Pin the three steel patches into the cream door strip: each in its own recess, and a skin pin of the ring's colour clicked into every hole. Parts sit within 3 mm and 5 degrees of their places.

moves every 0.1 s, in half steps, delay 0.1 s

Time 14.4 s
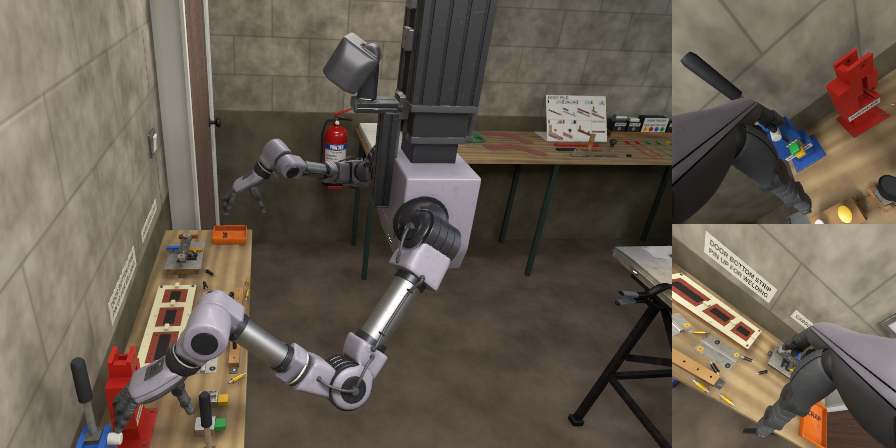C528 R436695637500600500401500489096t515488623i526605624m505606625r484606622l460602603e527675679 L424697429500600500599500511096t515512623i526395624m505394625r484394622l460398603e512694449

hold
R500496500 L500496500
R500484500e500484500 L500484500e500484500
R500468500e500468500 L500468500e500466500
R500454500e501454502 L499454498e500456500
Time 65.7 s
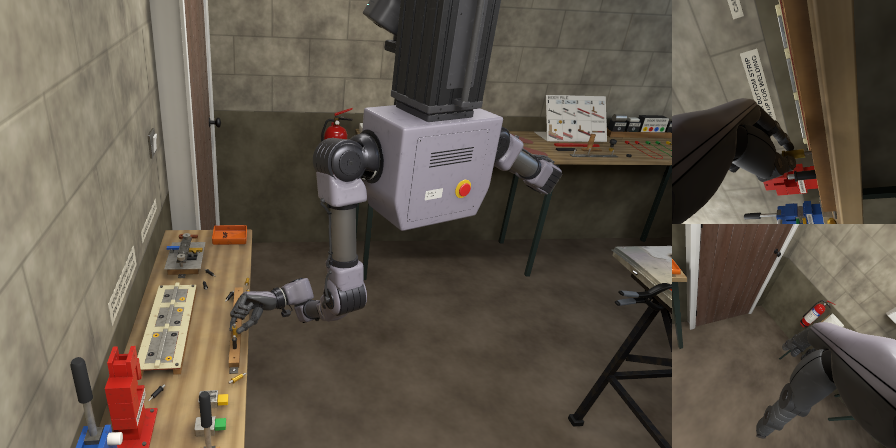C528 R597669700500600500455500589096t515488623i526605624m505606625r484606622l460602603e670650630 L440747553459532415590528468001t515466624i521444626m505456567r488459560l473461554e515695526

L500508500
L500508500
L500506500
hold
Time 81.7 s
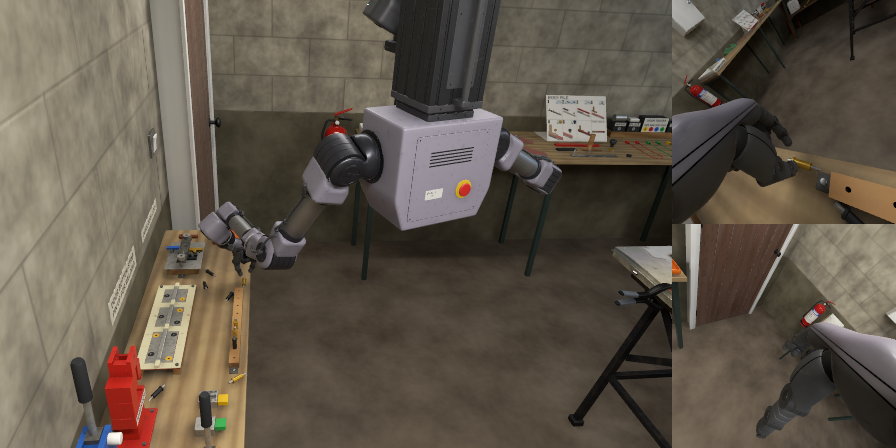C528 R597669700500600500455500589096t515488623i526605624m505606625r484606622l460602603e670650630 L435748630502600498428500430011t515472624i522436625m505456574r489460566l473462559e468685557

L495498503496554499500
L497508504498540500500
L498518502498524500500
L500514500
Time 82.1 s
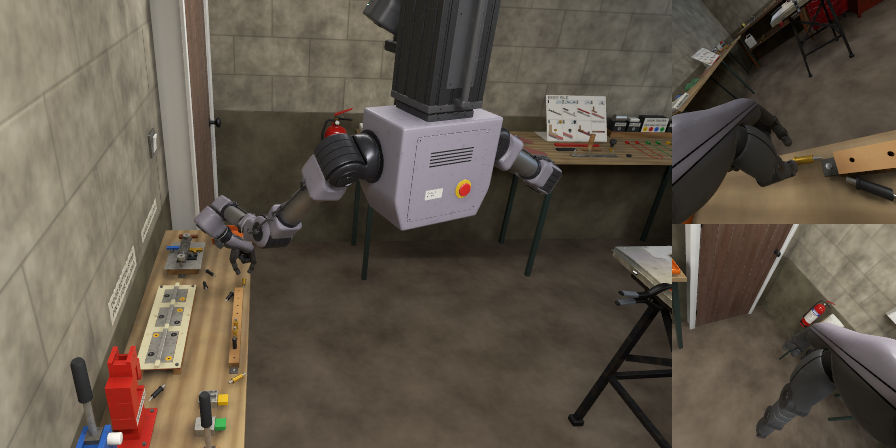C528 R597669700500600500455500589096t515488623i526605624m505606625r484606622l460602603e670650630 L434749631502600496409500459011t515472624i522436625m505456574r489460566l473462559e464677572

L500504500500504502500
hold
hold
hold
L500520500
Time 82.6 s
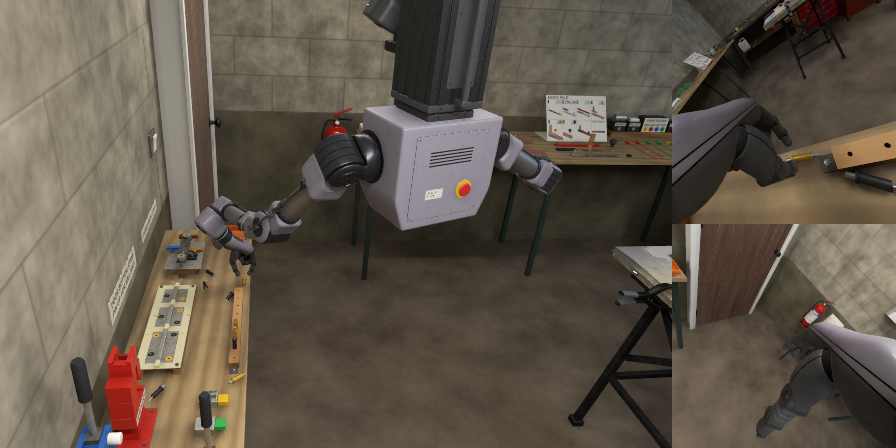C528 R597669700500600500455500589096t515488623i526605624m505606625r484606622l460602603e670650630 L434750631501600495408499462011t515472624i522436625m505456574r489460566l473462559e464675575

L498538500
L498536502
L500524502
L502514500
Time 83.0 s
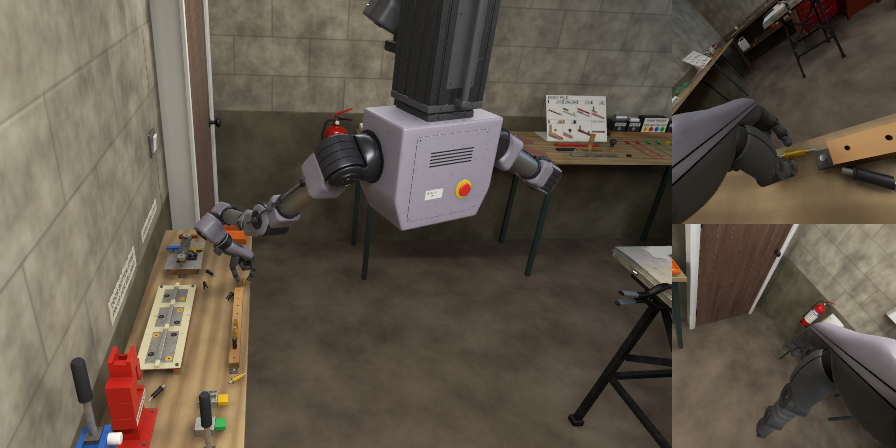C528 R597669700500600500455500589096t515488623i526605624m505606625r484606622l460602603e670650630 L434756631501600495408499462011t515472624i522436625m505456574r489460566l473462559e463670581

hold
hold
Lt500497500i500502500
Lt500493498i499506498m500500497r500500498l500500498
Lt500491498i499508498r500500497
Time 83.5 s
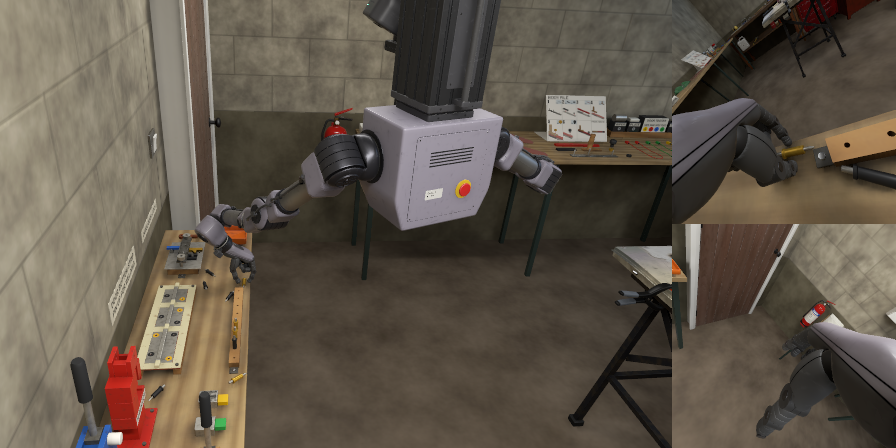C528 R597669700500600500455500589096t515488623i526605624m505606625r484606622l460602603e670650630 L434757631501600495408499462010t515471624i522435625m505456574r489460566l473462559e462668583

Lm500500497l500500497
Lm500500497r500500497
Li500503499m500500497r500500497l500500498
Lt501497499m500500497l500500498
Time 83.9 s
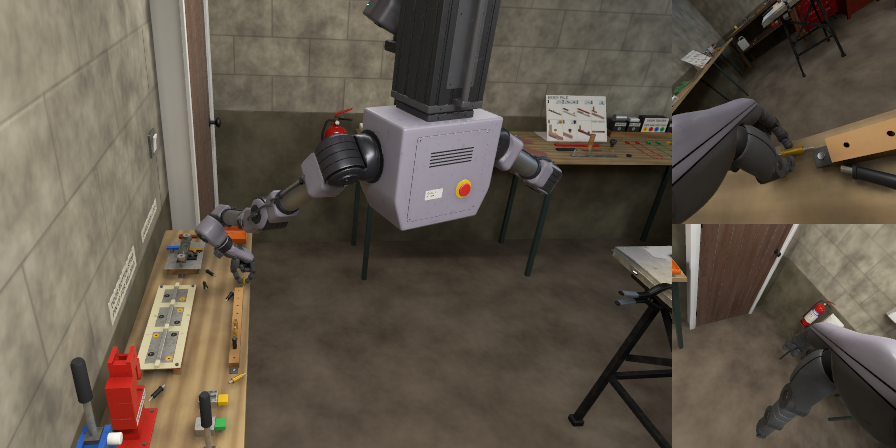C528 R597669700500600500455500589096t515488623i526605624m505606625r484606622l460602603e670650630 L434757631501600495408499462001t515465623i522441624m505456570r489460562l473462556e462668583

L498496500498498500500t501496499m500500497r500500497l500500498
L498482498494496501500m500500497l500499498
L501466494489492506500m500500497r500499497l500499498
L507472483477484517500i500504499m500500497l500499498
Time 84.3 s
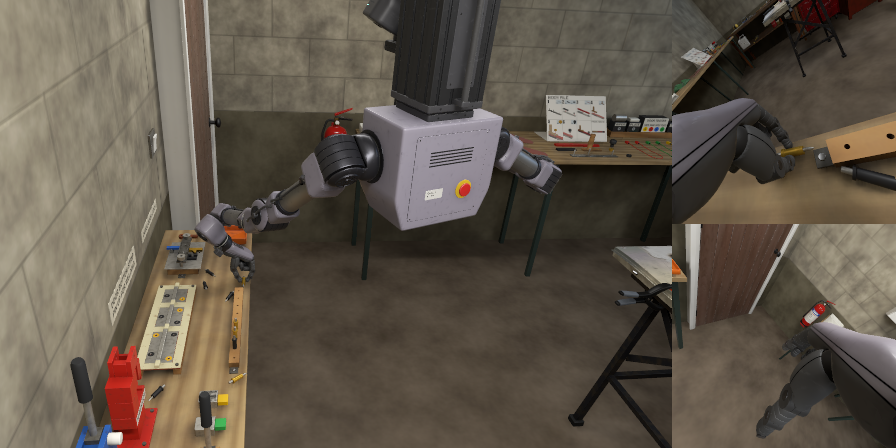C528 R597669700500600500455500589096t515488623i526605624m505606625r484606622l460602603e670650630 L434756631500600493408498460000t515464623i521442624m505456566r489460559l473462554e463670581

L508486475461474526500m500499498r500499498
L506494475455468529500r500499499l500499499
L504494474454466531500m500499499r500499499l500499499
L504496472454466533500r500499499l500499499
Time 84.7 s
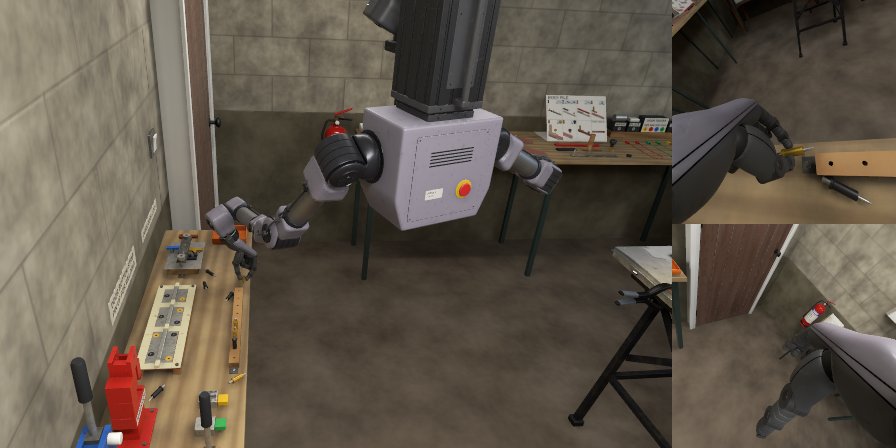C528 R597669700500600500455500589096t515488623i526605624m505606625r484606622l460602603e670650630 L435751626489595472416476451000t515464623i521442624m505456563r488458556l473461552e471679575

L504498472454466533500
L505496470458466536500
L503496468461466540500
L504498464466468545500
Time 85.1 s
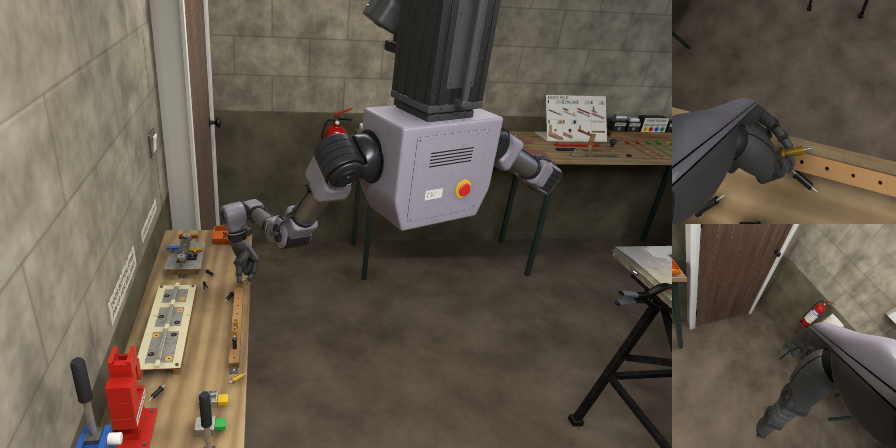C528 R597669700500600500455500589096t515488623i526605624m505606625r484606622l460602603e669650630 L435750618480576438441440446001t515464623i521442624m505455563r488457555l472460551e479680579

L504498464472470550500
L506498462477472555500
L504496462482474558500
L504496460486476559500
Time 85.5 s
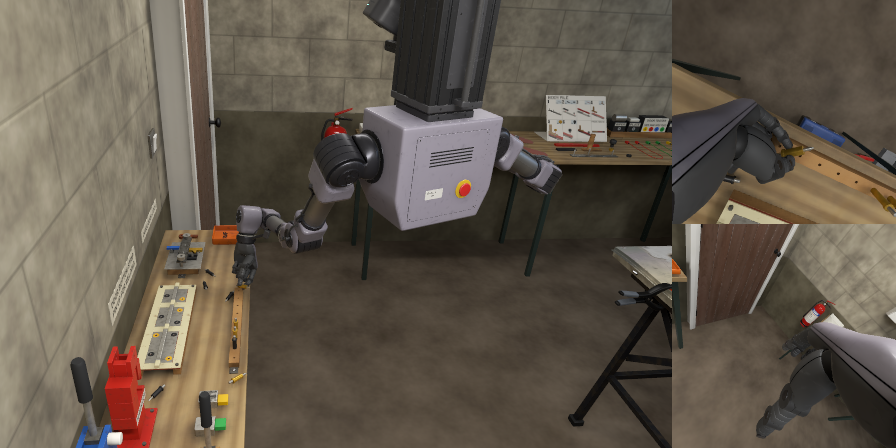C528 R597669700500600500455500589096t515488623i526605624m505606625r484606622l460602603e670650630 L436748609475548416486412454001t515464623i521442624m505455563r488457555l472460551e487683578

L504496462488480559500
L502496462490480561500
L502496462492480563500
L502496460494482562500
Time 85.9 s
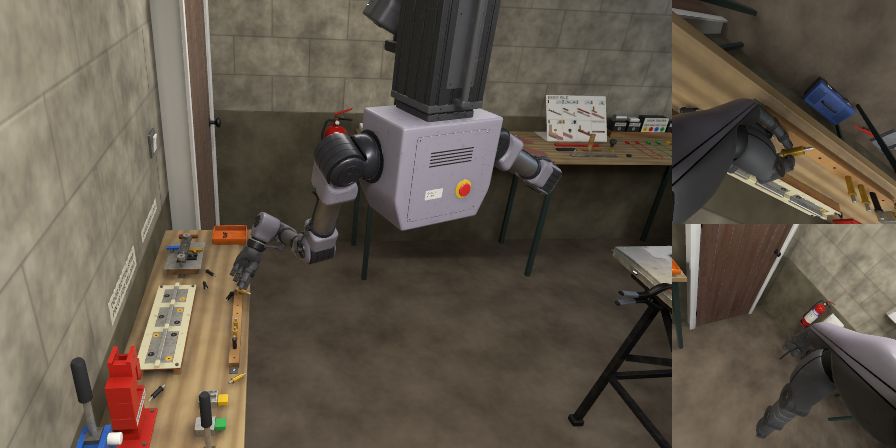C528 R597669700500600500455500589096t515488623i526605624m505606625r484606622l460602603e670650630 L436746600474529408533413463001t515464623i521442624m505455563r488457555l472460551e496688573

L502494460498486561500
L503494458504490563500
L503492456508496564500
L505492454514502563500
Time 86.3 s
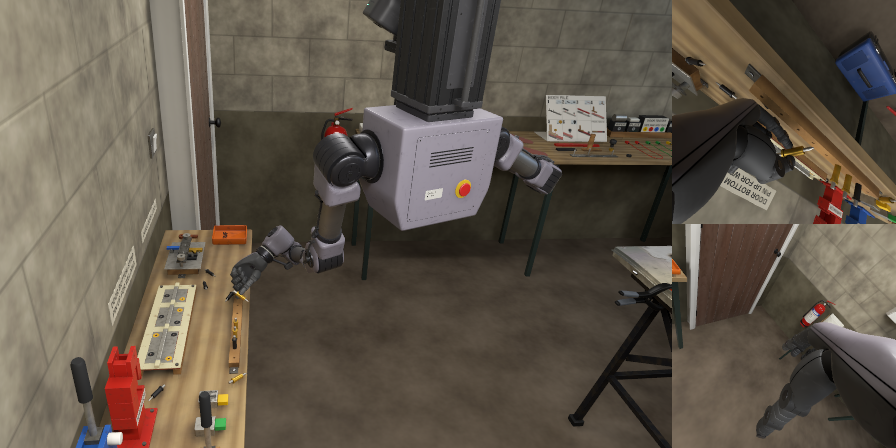C528 R597669700500600500455500589096t515488623i526605624m505606625r484606622l460602603e670650630 L437744591474516405573439470001t515464623i521442624m505455563r488457555l472460551e502691566

L505492454518508562500
L505492456521514558500
L505490456523518558500
L505492456523518558500
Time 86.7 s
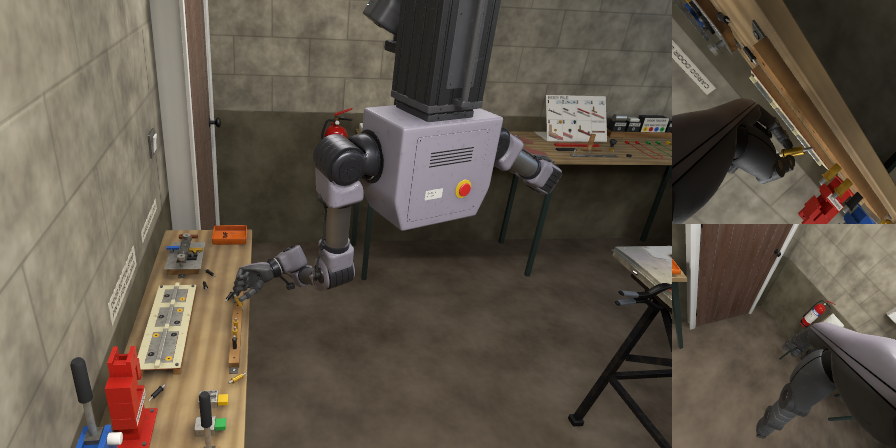C528 R597669700500600500455500589096t515488623i526605624m505606625r484606622l460602603e670650630 L438742582462515409590483460001t515464623i521442624m505455563r488457555l472460551e509695552

L505494456523518556500
L503508468518516541500
L501522480510510526500
L500518490504504513500
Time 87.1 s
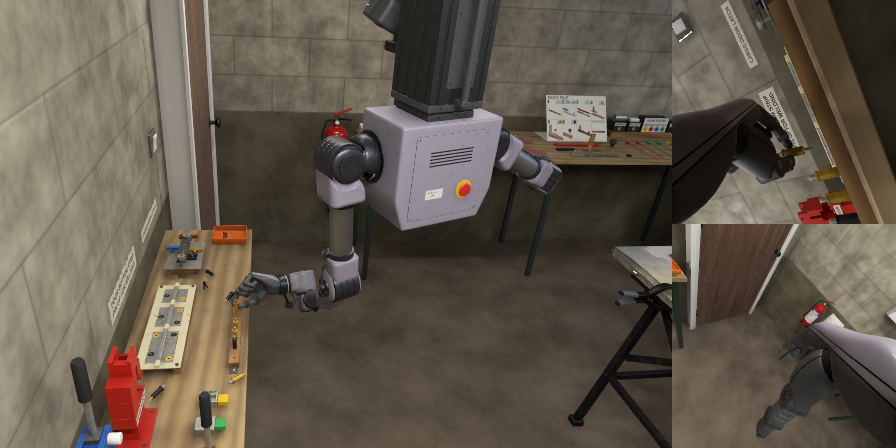C528 R597669700500600500455500589096t515488623i526605624m505606625r484606622l460602603e670650630 L438742574446511417583524449001t515464623i521442624m505455563r488457555l472460551e512696540

L500508498501500504500
hold
hold
hold
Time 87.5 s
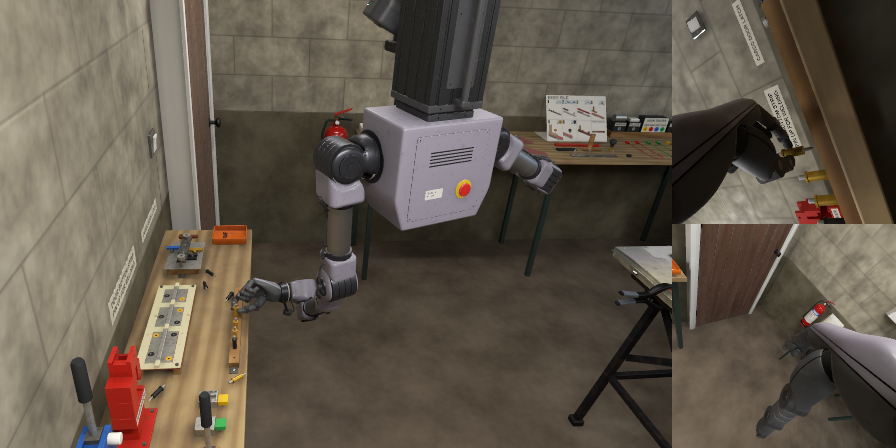C528 R597669700500600500455500589096t515488623i526605624m505606625r484606622l460602603e670650630 L438744573444509418580530448001t515464623i521442624m505455563r488457555l472460551e510696541

L500504498t500496499
L503508496502500500500
L502510498
L500510500
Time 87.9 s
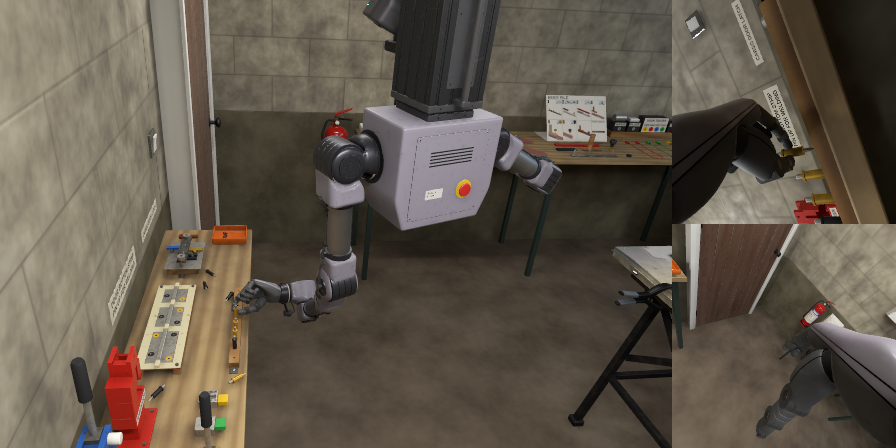C528 R597669700500600500455500589096t515488623i526605624m505606625r484606622l460602603e670650630 L439745572444510418580531449001t515464623i521442624m505455563r488457555l472460551e510696542

hold
hold
hold
L500502500
L500506500
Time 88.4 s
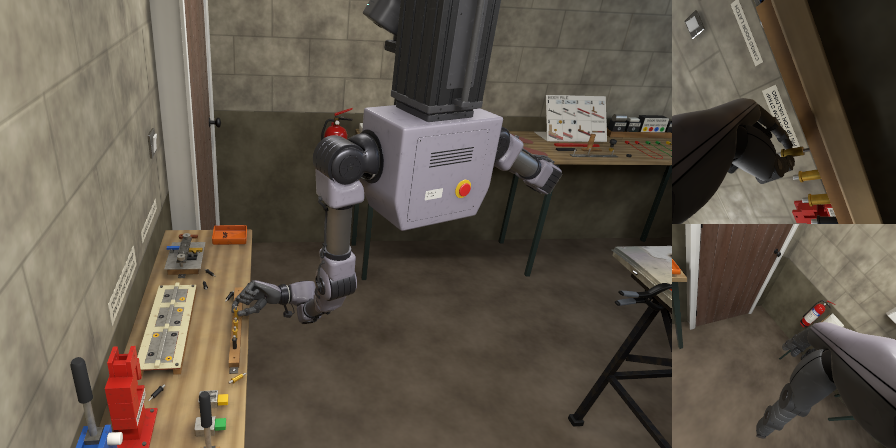C528 R597669700500600500455500589096t515488623i526605624m505606625r484606622l460602603e670650630 L438746572444510418580531449001t515464623i521442624m505455563r488457555l472460551e509696542

L500508500
L500508500
L500506500
L500506500i500504499
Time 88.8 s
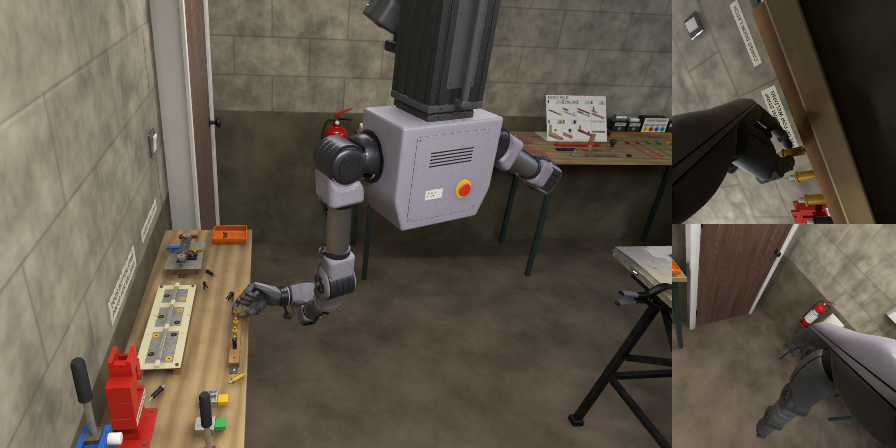C528 R597669700500600500455500589096t515488623i526605624m505606625r484606622l460602603e670650630 L439748572444510418580531449001t515464623i521442624m505455563r488457555l472460551e509696544

L500506500
hold
Lt502496500i500505499
hold
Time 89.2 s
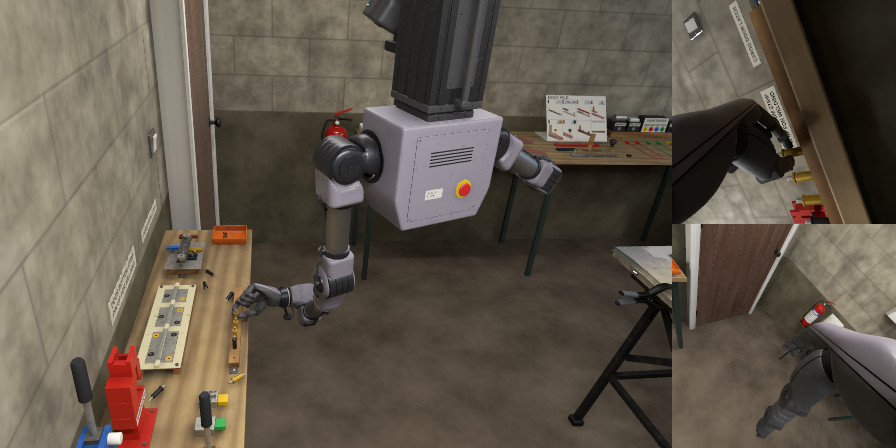C528 R597669700500600500455500589096t515488623i526605624m505606625r484606622l460602603e670650630 L438749572444510418580531449001t515464623i521442624m505455563r488457555l472460551e508696545

Lt501495499
L500502500t500497499i500502499
L500504500t499500500i500500499
Li500499500
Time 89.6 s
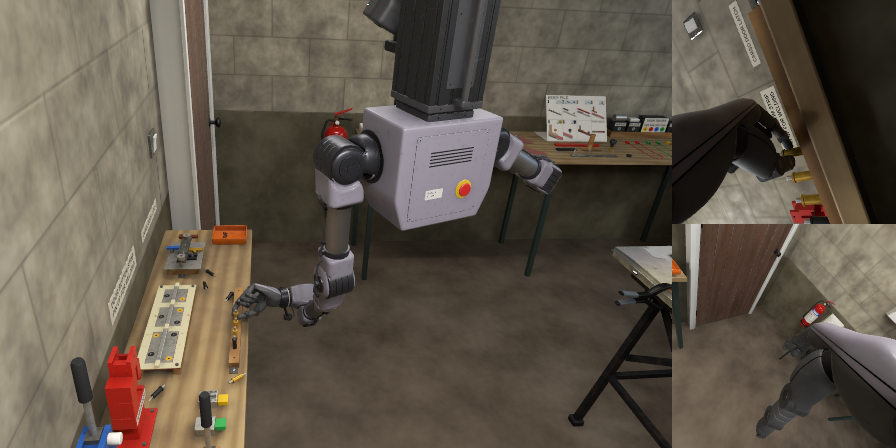C528 R597669700500600500455500589096t515488623i526605624m505606625r484606622l460602603e670650630 L439749572444510418580531449001t515464624i521442624m505455563r488457555l472460551e508696545

Lt500501500i500499500
L500500500t500501499i500499500
Lt500502499i500499500
L500486500i500498500
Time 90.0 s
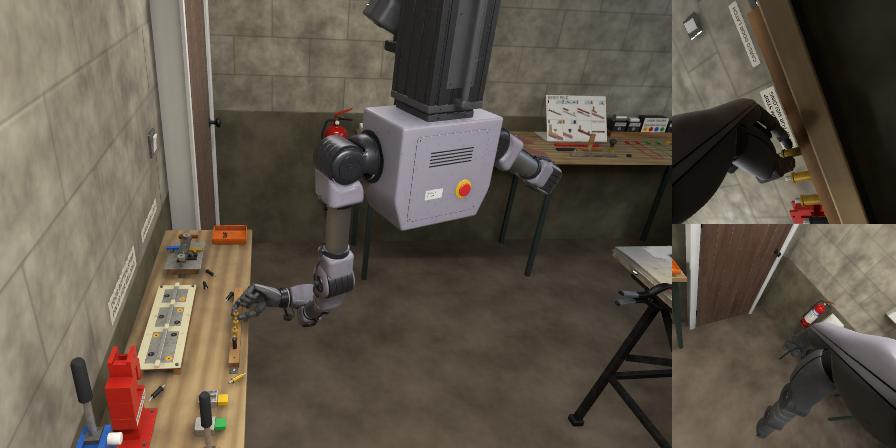C528 R597669700500600500455500589096t515488623i526605624m505606625r484606622l460602603e670650630 L439749572444510418580531449003t514465624i522440624m505455563r488457555l472460551e508696545

L500462500t500503500m500501503r500501503l500501502
L496456512511498492500t500504501i500498501m500501505r500501505l500501504
L485464530530496480500i500498501m500500506r500501505l500501504
L476478547543494471500i500498501m500500506r500501505l500501505
